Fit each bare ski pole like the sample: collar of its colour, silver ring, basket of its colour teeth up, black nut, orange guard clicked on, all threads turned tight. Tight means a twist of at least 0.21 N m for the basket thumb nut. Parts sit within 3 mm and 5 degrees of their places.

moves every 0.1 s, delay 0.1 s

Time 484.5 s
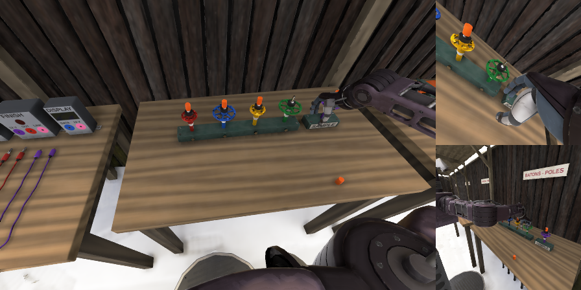C551 R585598359500600501499499600039t512513604i520564605m505565605r491535555l482533550e610545273

R520524456
R520524457
R520525457500499500500
R519524460
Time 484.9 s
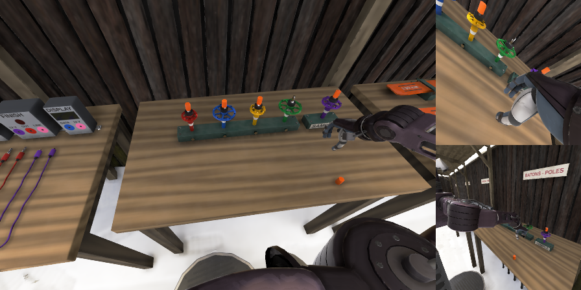C551 R594608340500600500498500600039t512513604i520565605m505565605r492534555l482533550e613543256

R517523464
R513520470e499498480
R510518476499499500500e499500486
R507514484e499500493
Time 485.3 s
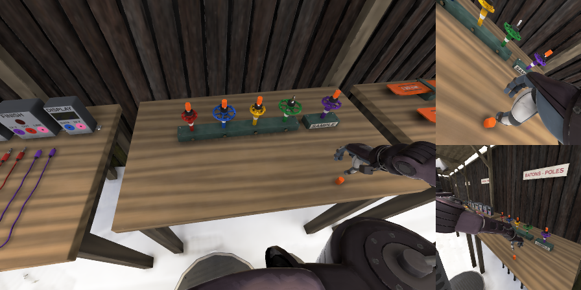C551 R601616326500600501497499600039t512513604i520565605m505565605r492534555l482533550e612540244

R505512489e500499496
R501506495
R499502499
hold
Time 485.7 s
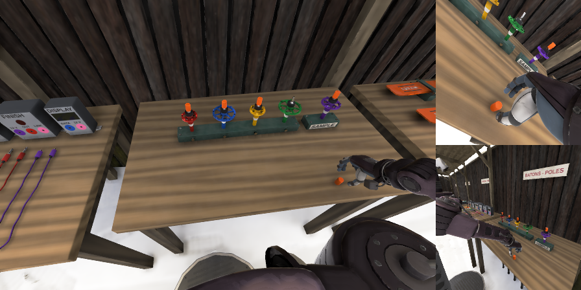C551 R604623320500600500496500600039t512513604i520565605m505565605r492534555l482533550e612541242

hold
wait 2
R498500501
R498501502
hold
